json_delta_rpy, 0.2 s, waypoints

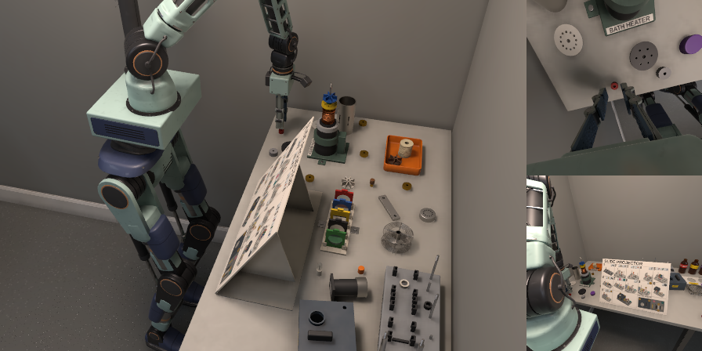R 316 290 53, 0 1 -100, 5 -100 -1, 32. Base. Camera 697 -1123 1109, -22 71 -66, 95 30 0

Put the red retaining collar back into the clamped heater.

{"arm": {"position": {"x": 0.0, "y": 0.0, "z": -10.0}}, "base": {"forward": 0.1, "left": 0.2, "turn_left": 0.0}}
